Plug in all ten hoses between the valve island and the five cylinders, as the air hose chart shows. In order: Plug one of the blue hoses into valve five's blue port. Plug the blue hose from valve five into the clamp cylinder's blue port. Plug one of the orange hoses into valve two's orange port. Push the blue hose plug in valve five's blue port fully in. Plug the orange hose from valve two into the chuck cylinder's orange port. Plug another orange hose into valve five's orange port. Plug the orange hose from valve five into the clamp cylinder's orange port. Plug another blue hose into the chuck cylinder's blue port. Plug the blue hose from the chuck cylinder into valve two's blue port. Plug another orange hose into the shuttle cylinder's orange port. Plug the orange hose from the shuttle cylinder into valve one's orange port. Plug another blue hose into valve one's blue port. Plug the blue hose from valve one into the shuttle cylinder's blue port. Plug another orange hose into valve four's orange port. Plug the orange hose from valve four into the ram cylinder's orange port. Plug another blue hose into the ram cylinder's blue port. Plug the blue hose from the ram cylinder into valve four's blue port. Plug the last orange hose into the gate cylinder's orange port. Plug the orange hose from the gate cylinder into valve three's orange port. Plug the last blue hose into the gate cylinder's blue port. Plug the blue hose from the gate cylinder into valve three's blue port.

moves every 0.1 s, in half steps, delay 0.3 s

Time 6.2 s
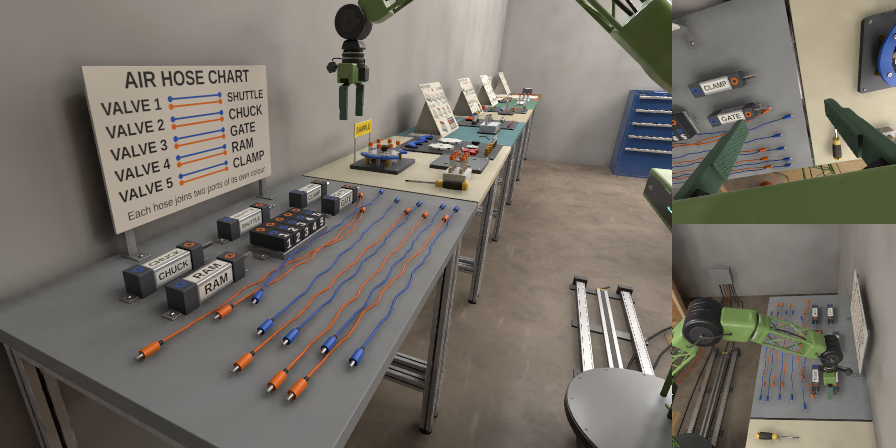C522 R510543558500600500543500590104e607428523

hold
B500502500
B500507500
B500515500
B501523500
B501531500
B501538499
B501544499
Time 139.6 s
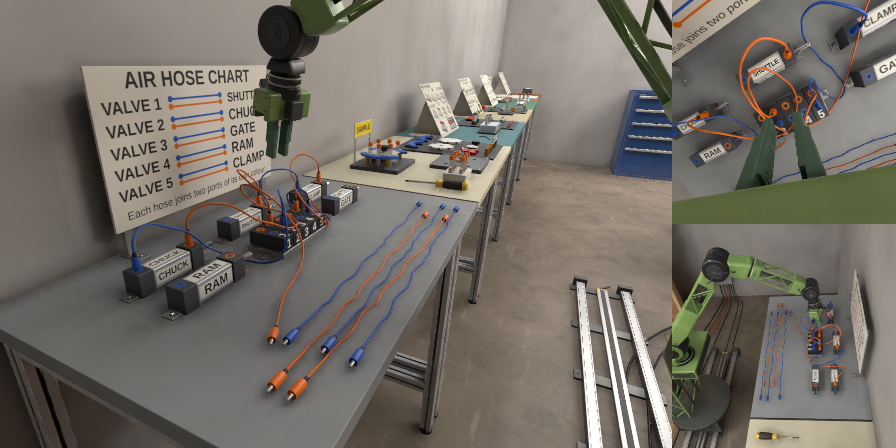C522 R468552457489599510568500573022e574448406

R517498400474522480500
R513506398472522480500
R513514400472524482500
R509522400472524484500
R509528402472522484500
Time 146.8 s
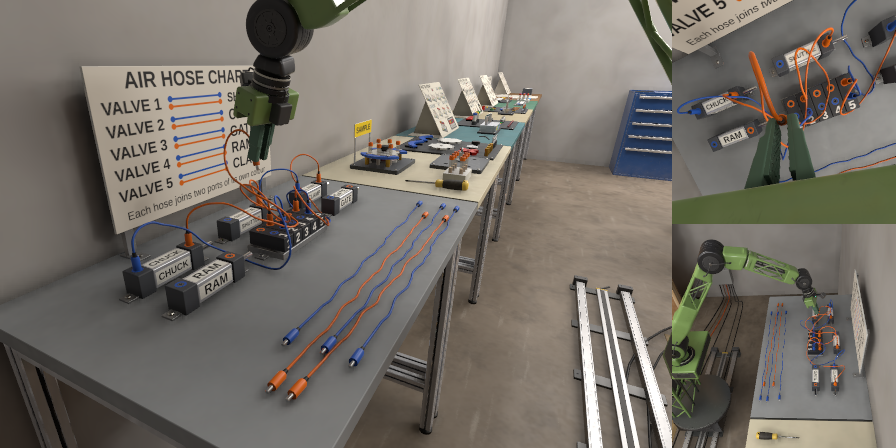C522 R460555442472594520556500583011e576444395

R498568506
R498540502
R500522502
hold
hold
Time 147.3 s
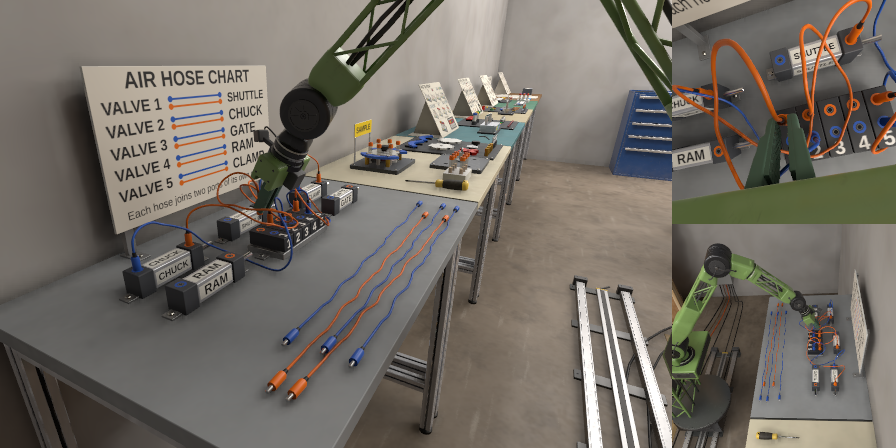C522 R459580444455586523546500589011e569450400

hold
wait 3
R500506498
R500512498
R500516498
R500516500
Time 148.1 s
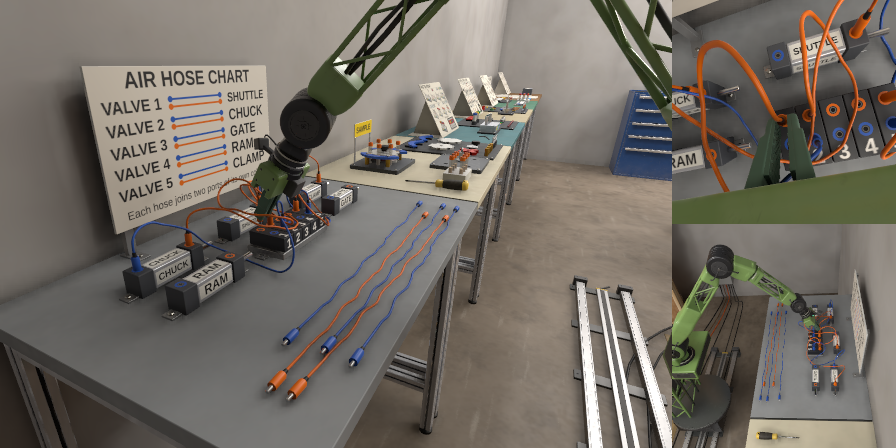C522 R459582445455586523546500589011e569451400

R500518500
R498524500
R498526500
R498526500
R498526500
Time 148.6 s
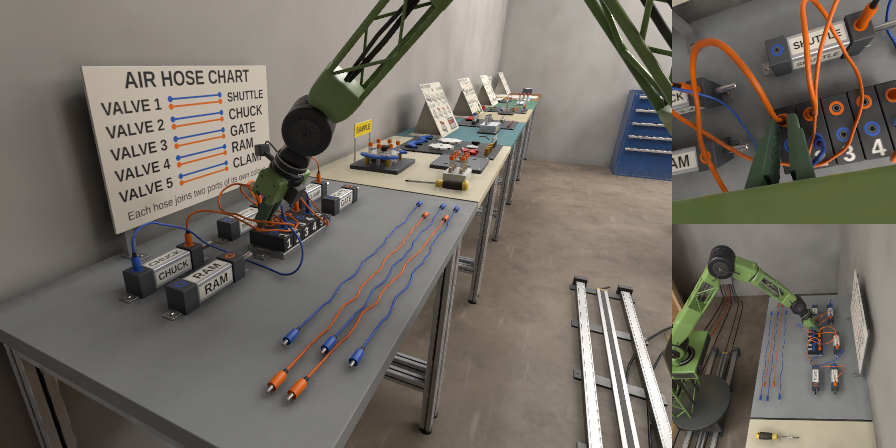C522 R459585444455586523546500589011e567452400

R498516500
R498508500
R500500500
R500498500
hold
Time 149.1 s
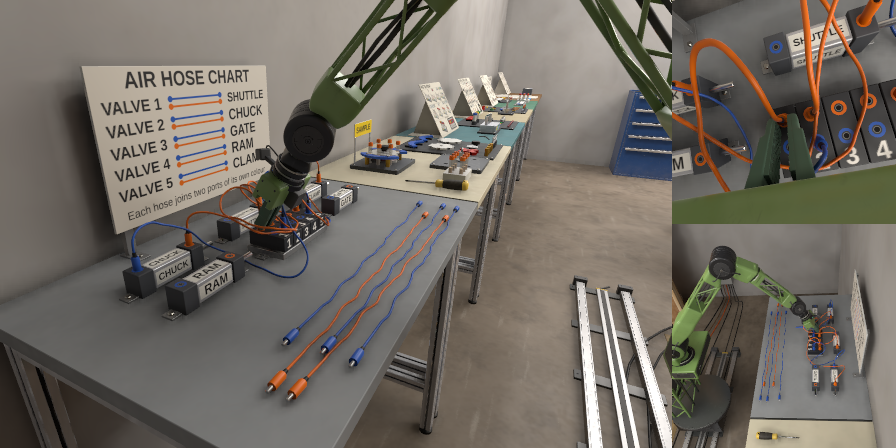C522 R459587444455586524546500589011e566453401

hold
R500498498500500500510
R500498500500500500508
hold
R500502500
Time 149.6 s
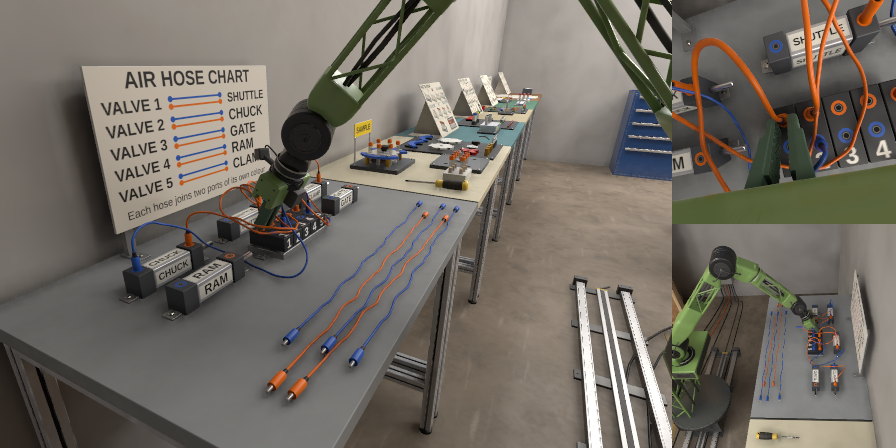C522 R459587444456587523546500589011e566453401

R502496498
R506486496
R516466492
R524442486498502498500
R528428482496508492500
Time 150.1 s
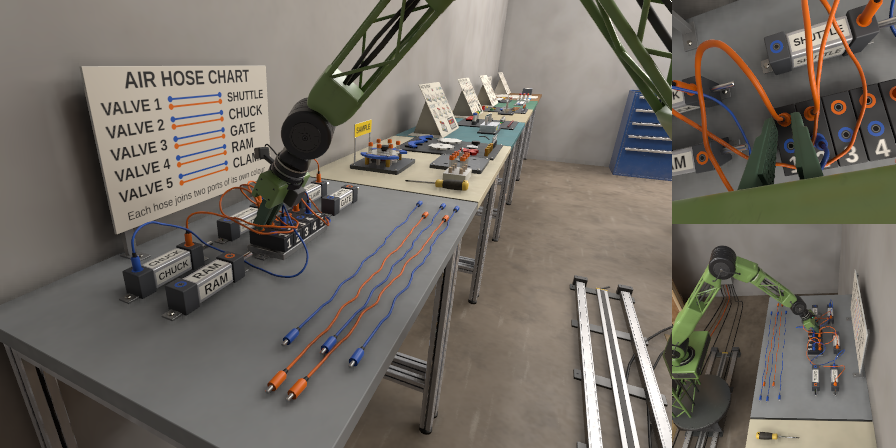C522 R459586444456587523546500589019e567452400

R528434480490518484500
R526446478486524478503
R528448474484528476500
R530448468482528478500
R530452464482528478500
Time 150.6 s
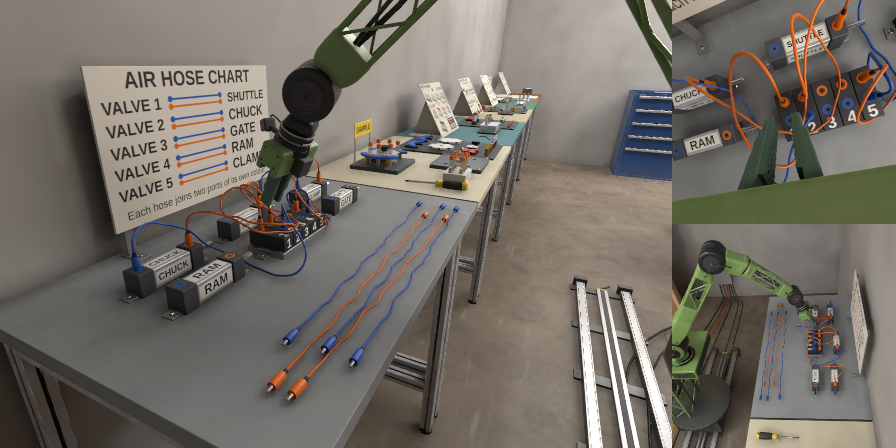C522 R466569440467592522556500583019e576444395

R531456462480528478500
R531462456480528480500
R533468450478528482500
R531476442478528482500
R529488440476528482500
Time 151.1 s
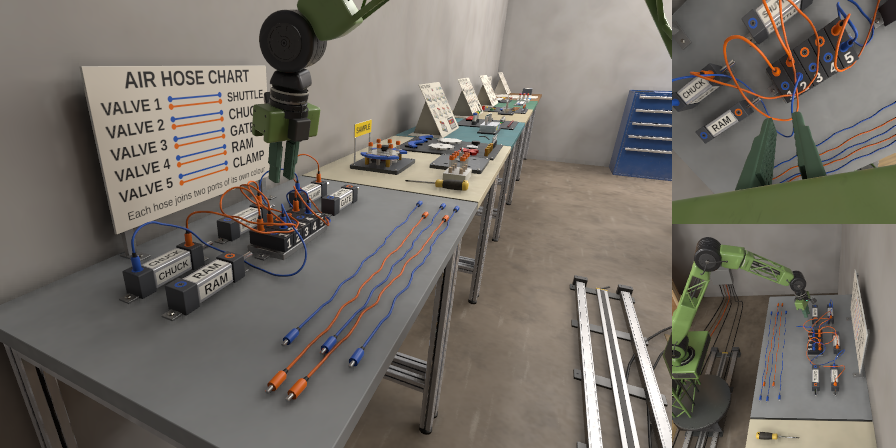C522 R474558431488598513573500568022e579442392

R527496436476528484500
R525504436474528486500
R523514434474528488500
R521522438472528488500
R517526438472528490500
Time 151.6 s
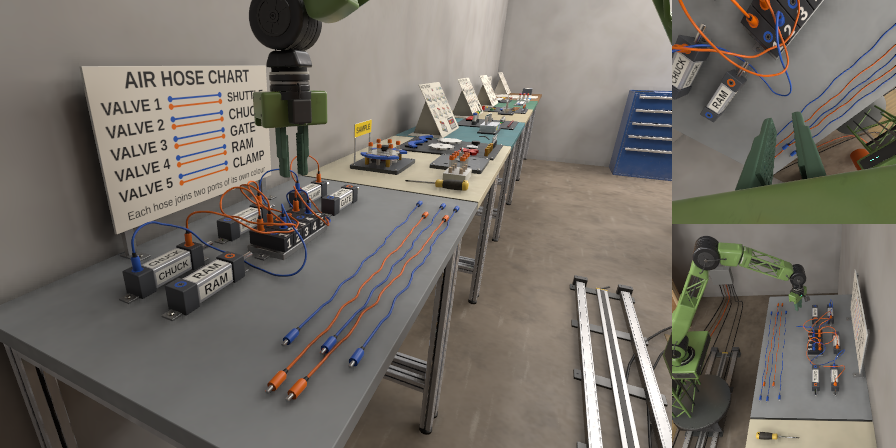C522 R482554414504600492589500545022e580441390

R515532440472528492500
R515534440472528492500
R511538446472528494500
R507542448472528496500
R507544448470528498500
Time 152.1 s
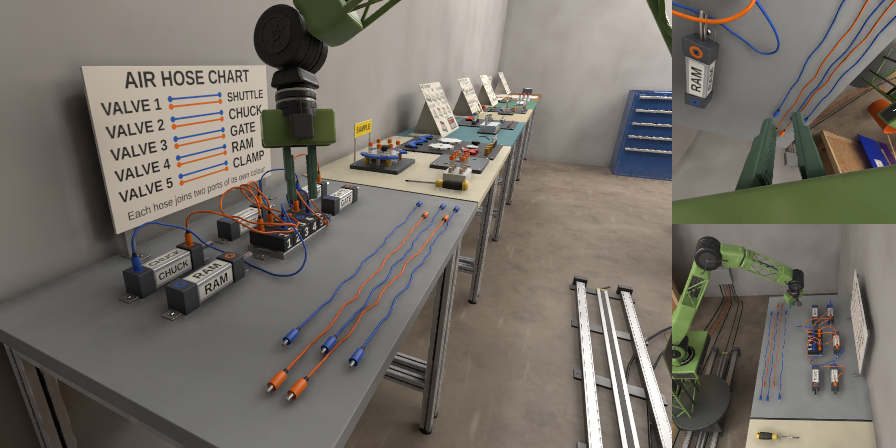C522 R486559399507595469597500524022e578442390

R505548450470528498500
R505548454472528500500
R503550456472528502500
R501552460472528504500
R497556464472528504500
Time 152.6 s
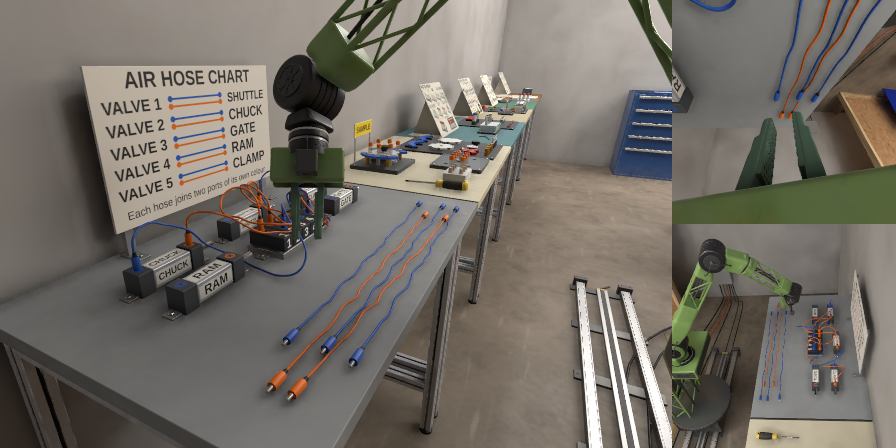C522 R488572384498582443600500496022e574445393

R496550472474526506500
R496542480480522506500
R498530488486514504500
R498516492492508502500
R498508498
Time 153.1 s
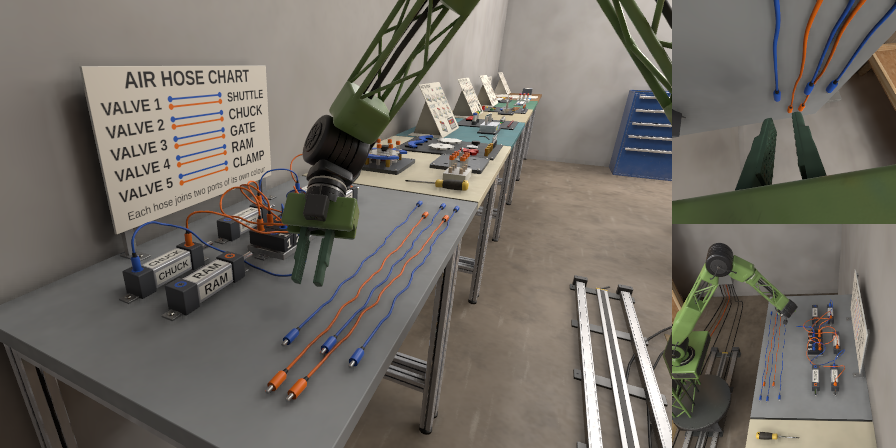C522 R488584376481568429597500474022e569450397

hold
hold
R492506484492506504500
R482512468486514506500
R477522460482518508500
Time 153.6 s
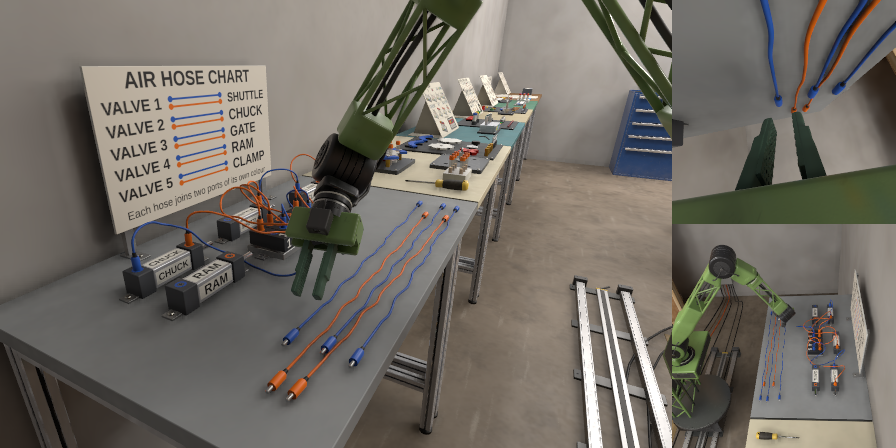C522 R487587375477564427595500469022e566452399

R479524462480520510500
R484528474484516506500
R490528484492508504500
R496522492
R498518498
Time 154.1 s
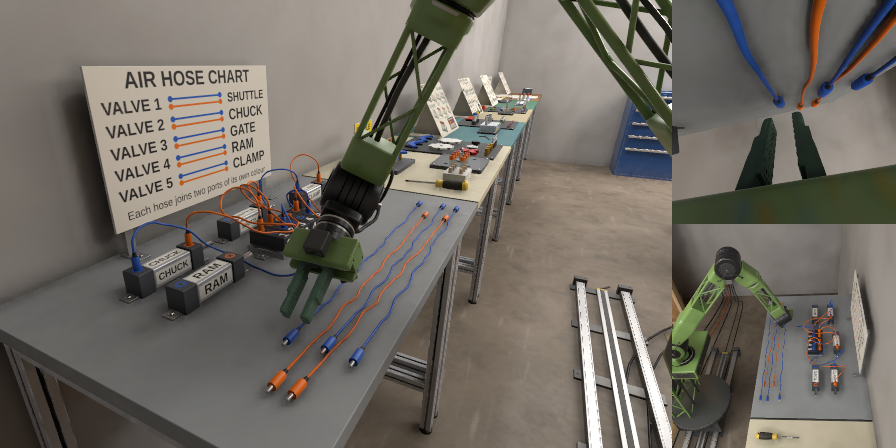C522 R483592366462551423590500456022e559458398

R500510500
R500506500
hold
hold
hold
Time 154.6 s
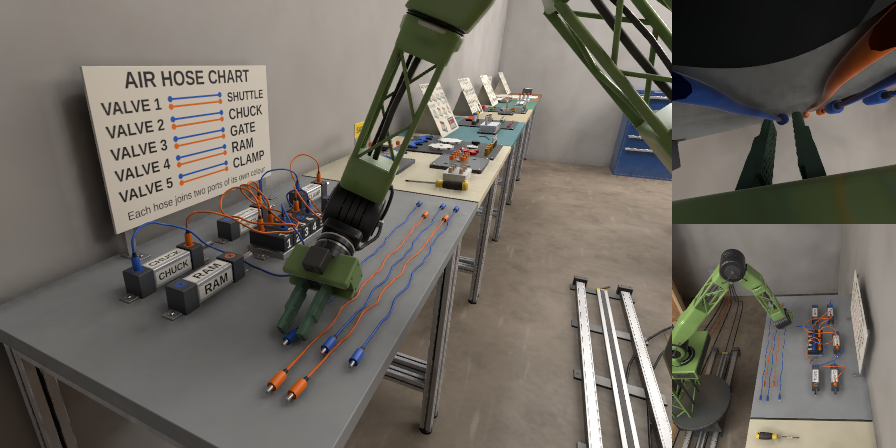C522 R482596365461550423589500455022e556461399

R500500500500500500478
hold
hold
hold
hold
hold
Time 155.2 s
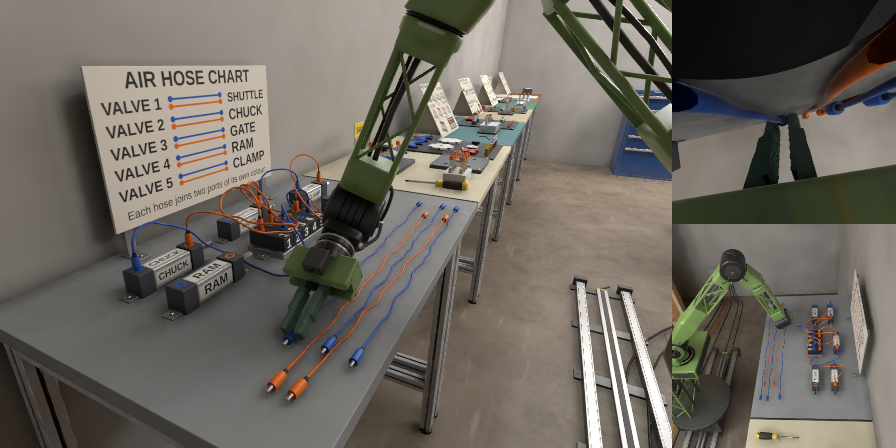C522 R482597365461550423589500455012e555461399

hold
hold
R500480500504498498500
R500458502510496494500
R500434506520494490500
R498426510528490486500
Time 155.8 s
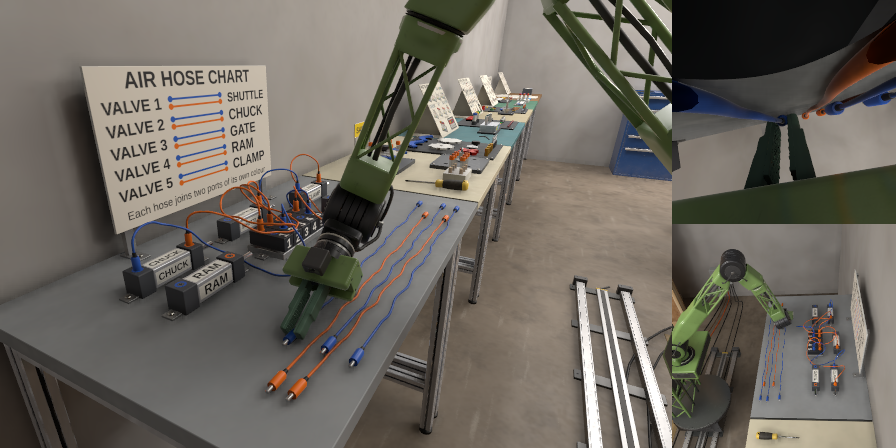C522 R482595365462551423590500456011e557460398

R494418518534488486500
R490420526536488487500
R487424536536488487500
R485428542536488487500
R481436554536488489500
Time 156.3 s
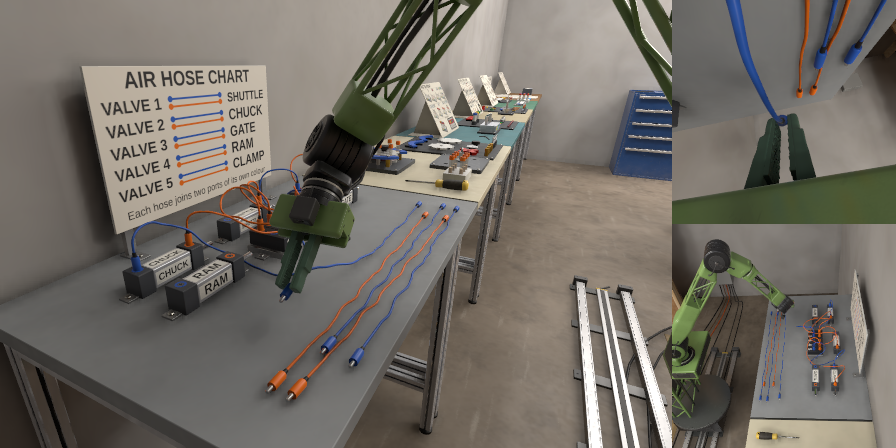C522 R481578368473570434593500463011e570448391

R479442562536488488500
R479452572536488489500
R479462576536488490500
R479474582536488491500
R479482586538488491500
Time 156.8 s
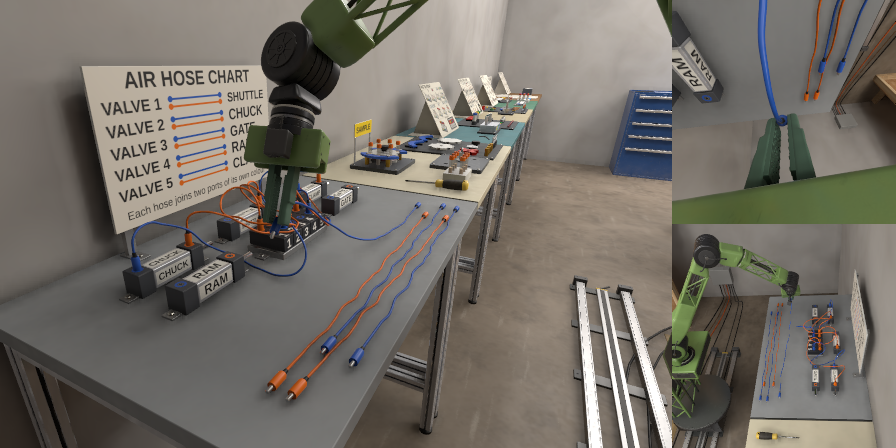C522 R477560382488590458596500473011e579441385

R479494590538488493500
R481504590538486495500
R483516590538486495500
R485524588538488495500
R489534586538488497500
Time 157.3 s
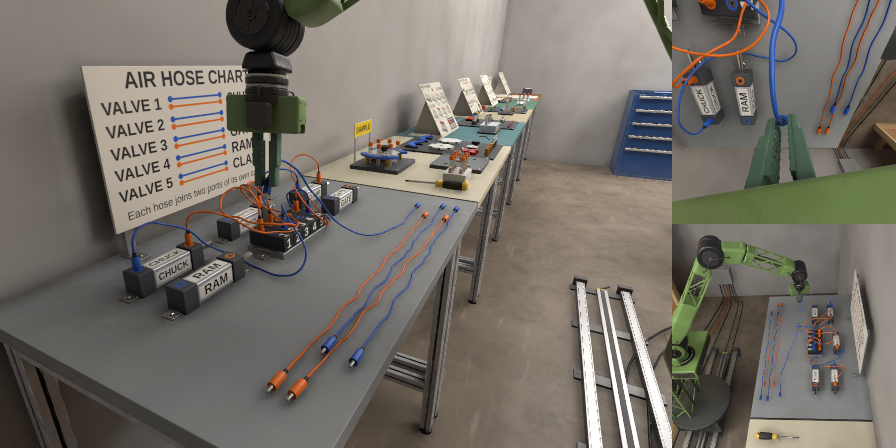C522 R471554405498599489599501484011e575443386

R493544582538488497500
R495554576538488497500
R497562570540488499500
R499570562540486499500
R501574550536488499500
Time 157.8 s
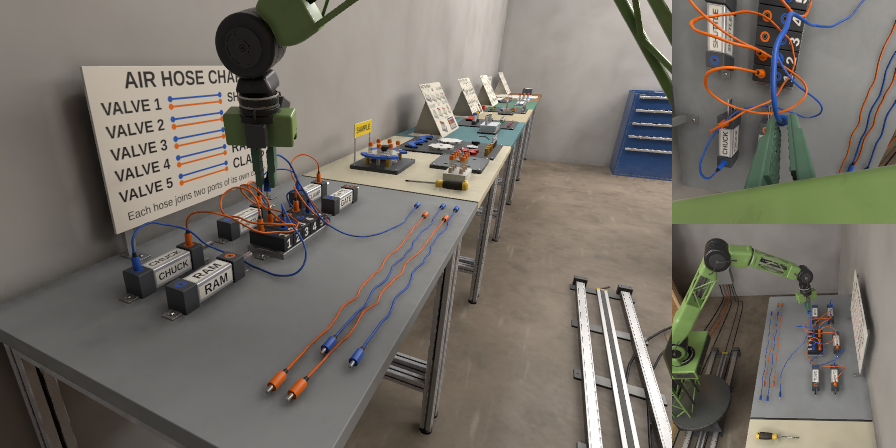C522 R468561427500597523600501495011e569448388

R500570532524492500500
R502560518512496500500
R504538510
R502522504
hold
